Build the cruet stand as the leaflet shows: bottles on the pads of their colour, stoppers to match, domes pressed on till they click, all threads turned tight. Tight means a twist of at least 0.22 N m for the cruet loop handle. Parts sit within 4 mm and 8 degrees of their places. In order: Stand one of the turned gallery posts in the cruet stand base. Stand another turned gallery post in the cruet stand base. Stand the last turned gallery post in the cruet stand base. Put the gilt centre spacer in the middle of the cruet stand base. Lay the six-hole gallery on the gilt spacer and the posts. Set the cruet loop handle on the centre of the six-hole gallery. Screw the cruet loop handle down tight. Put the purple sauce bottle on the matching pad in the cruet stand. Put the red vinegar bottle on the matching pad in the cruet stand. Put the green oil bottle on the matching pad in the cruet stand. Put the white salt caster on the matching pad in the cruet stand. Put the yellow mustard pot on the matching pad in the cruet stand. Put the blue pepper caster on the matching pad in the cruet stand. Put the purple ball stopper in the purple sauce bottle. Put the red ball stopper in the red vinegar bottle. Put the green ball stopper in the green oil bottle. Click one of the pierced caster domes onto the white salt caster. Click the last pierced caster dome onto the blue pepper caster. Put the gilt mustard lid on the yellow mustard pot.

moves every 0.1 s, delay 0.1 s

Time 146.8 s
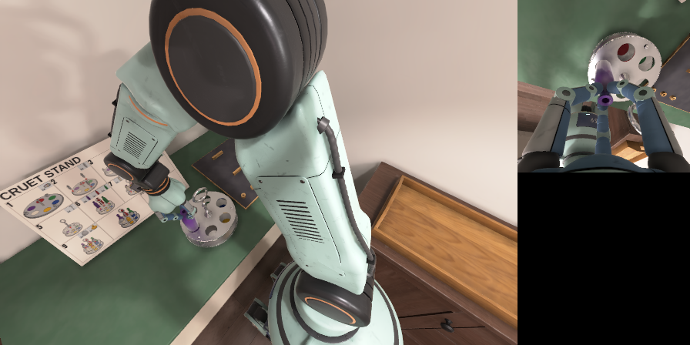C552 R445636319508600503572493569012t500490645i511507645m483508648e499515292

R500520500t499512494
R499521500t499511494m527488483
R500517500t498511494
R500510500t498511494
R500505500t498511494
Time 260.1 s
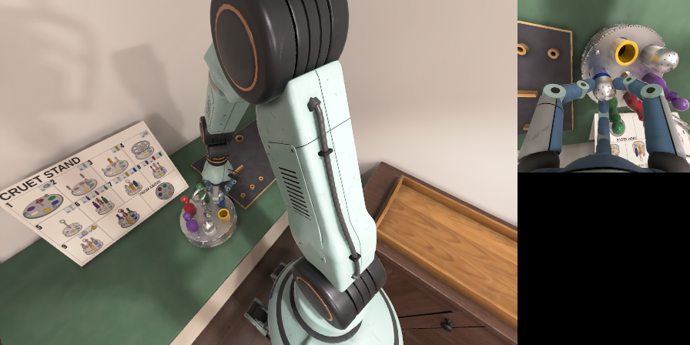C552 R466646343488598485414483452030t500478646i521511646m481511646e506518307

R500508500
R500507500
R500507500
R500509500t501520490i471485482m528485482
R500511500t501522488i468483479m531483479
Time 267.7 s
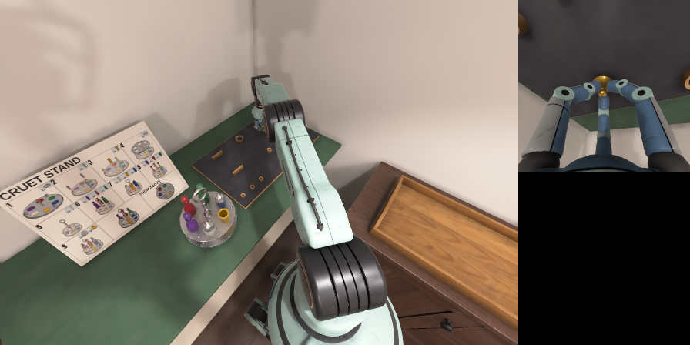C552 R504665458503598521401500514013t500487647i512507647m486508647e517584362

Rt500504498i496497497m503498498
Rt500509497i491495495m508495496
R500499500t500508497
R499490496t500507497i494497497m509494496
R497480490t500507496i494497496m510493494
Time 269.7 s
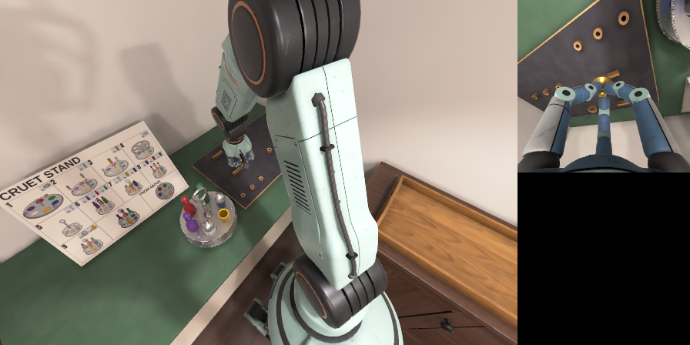C552 R483641374503598522401500514007t500489646i507504645m488508646e509518310

R484490442
R484490443i488495494m515487490
R483490443
R484494447
R486499452
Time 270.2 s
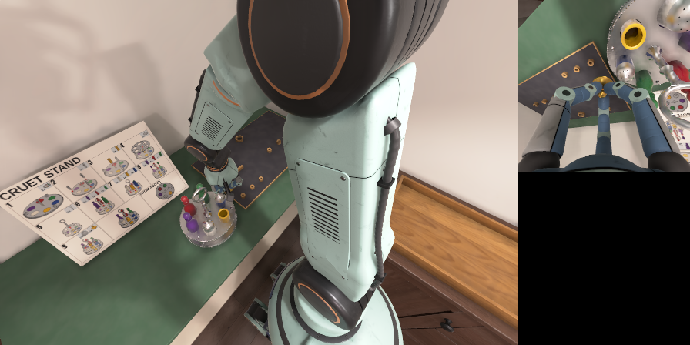C552 R474635342503598522401500514007t500489646i507505646m487508646e514510291

R490505465
R493510480
R496509490
R498505496
hold
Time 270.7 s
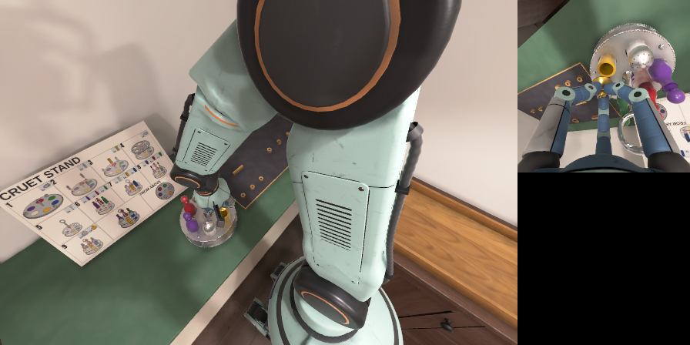C552 R471638328503598521401500515007t500489646i507505646m487507646e515509287

Rt499514493i490495494m516487489
hold
hold
R500506499497500502500
R501512498494500503500
R502514498493499503500
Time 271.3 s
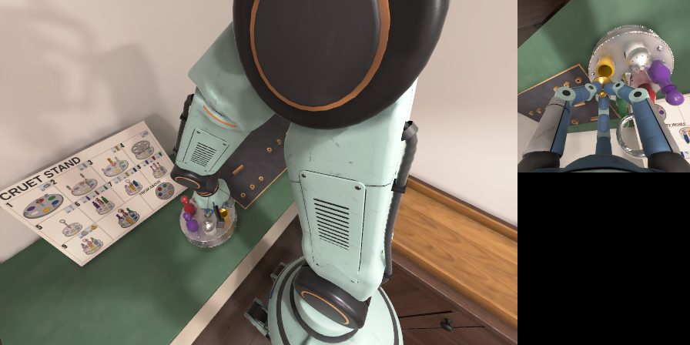C552 R470640328502598518401499515007t500489647i507505646m487507646e514509288

R501513498494499503500
R500511498497500502500
R500508499
R500507500
R500507500
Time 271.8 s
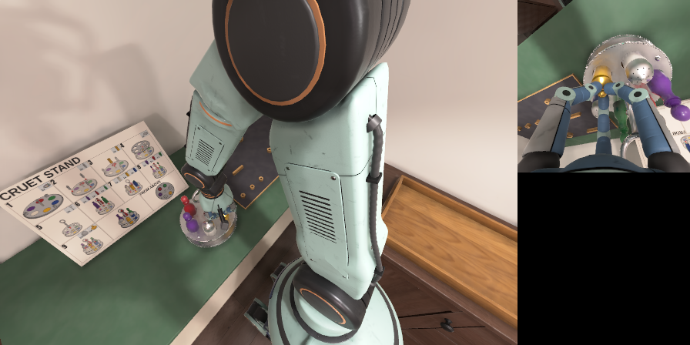C552 R471646327498599511401497514007t500489647i507505646m487507646e510511292

R500504500t499514492i491495495m517487489
R500502500
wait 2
Rt499507497i496498498m509493495
Rt500501500i499500500m501500500
Rt500498500i502501500m498501500
Rt500496500i504502500m497502500
Rt500489499i512507500m491505499
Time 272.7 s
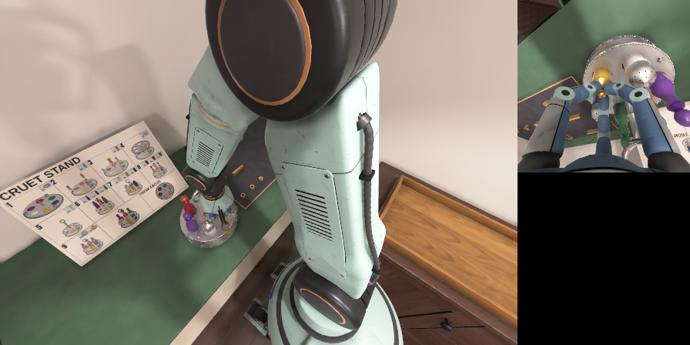C552 R471648327498599511401496514010t500487647i507505645m485509647e509512293

Rt500478499i524514501m482510500
Rt500483500i522513501m488507500
Rt500491500i514508501
Ri513507502
Ri512506502
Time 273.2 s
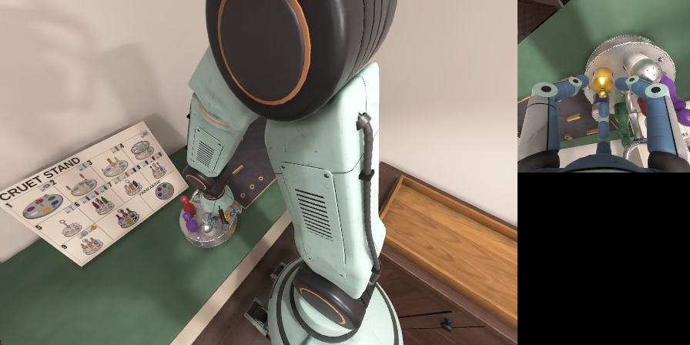C552 R471648327498599510401496514047t500467646i523514645m471517646e509512293

Ri512506502
Ri512506502
R499496499i513507503
R499487497
R500477497500500499500
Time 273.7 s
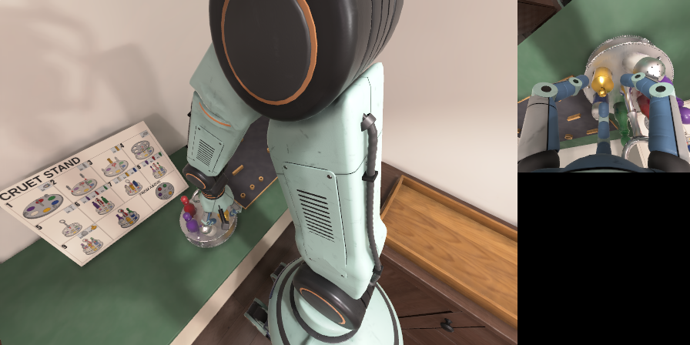C552 R471646326498599510401496514055t500467646i534519647m471517646e510512292

R502468498i496498499
R506460496498500500500i493496499
R512452491496500499500i493496499
R518449485495500499500
R524452480495500499500
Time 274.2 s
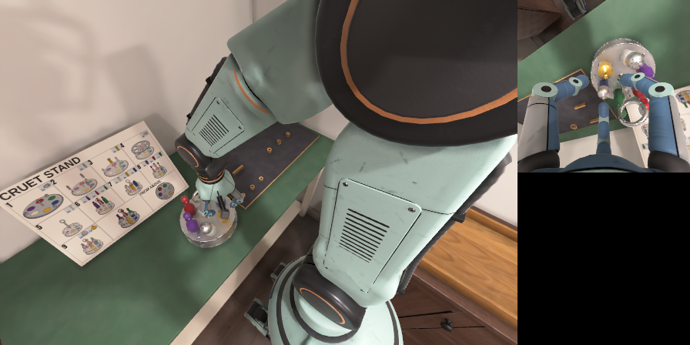C552 R475625323498600507401497514052t500467646i531518647m471517646e525506281

R524462480495500499500
R520474484496500499500
R512486490497501498500i499500500
R504494496
hold
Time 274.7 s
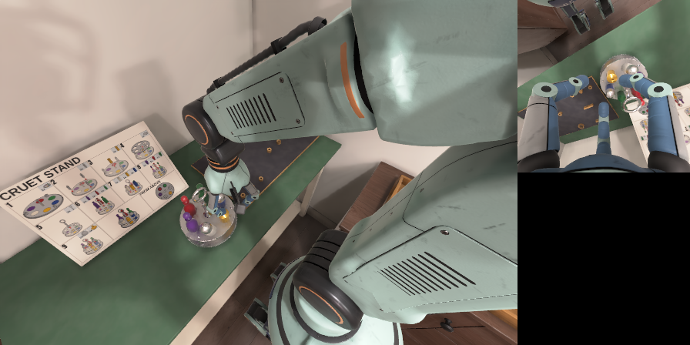C552 R484610315499600501401499515051t500467646i529517647m471517646e543505266

hold
hold
R489511498503506499500t500497500i503501500m498501500
R476522495506513497500
R464533493509519496500i502501500
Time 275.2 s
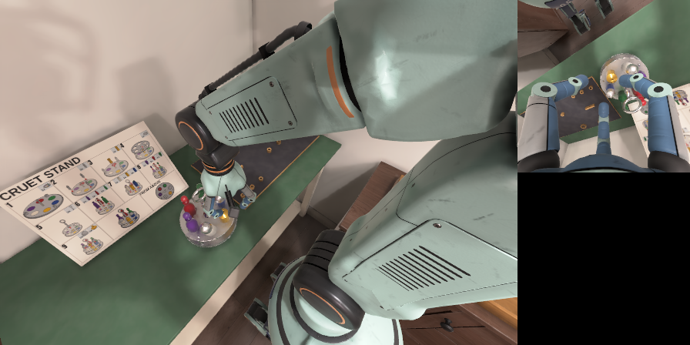C552 R481613314501600503402501521054t500465646i530517647m470517646e541505268

R457540493512523497500
R458543492513524498500
R463542493513522500500
R474536496510517501500
R486527499506511501500
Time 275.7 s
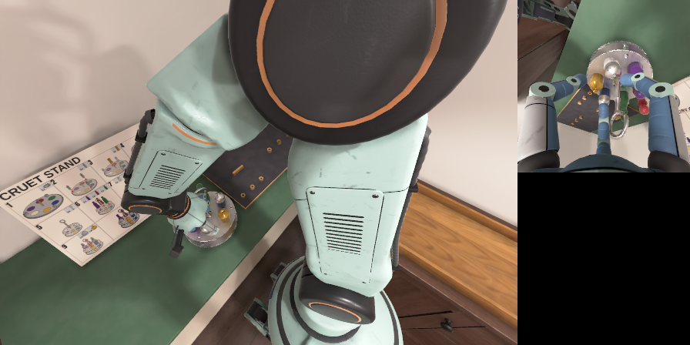C552 R461634311512597522419497558056t500464646i531518647m469518646e513509284

R495516500503506501500
R498507500502502501500
hold
hold
hold
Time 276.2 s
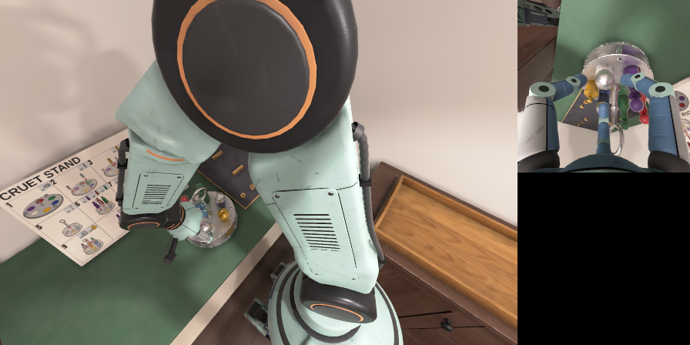C552 R459640311514596526424494565056t500464646i531518647m469518646e503513286

R501511504500501500500t500504500i496497500m504498500
R501522507
R501524507t500504500i496498500m504498500
R502520505t500504500i495498500m504498500
R502511502t500504500i495498500m504498500
